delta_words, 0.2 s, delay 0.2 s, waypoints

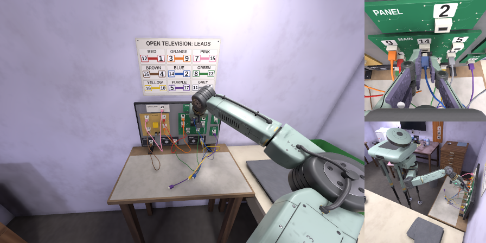R 69 297 619, -5 70 72, 100 4 2, 13. Base. Head -3 27. Camera 560, 0 45 89, 100 0 0

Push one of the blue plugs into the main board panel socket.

R left 1 away 10 ccw 1 close 13 B500500500
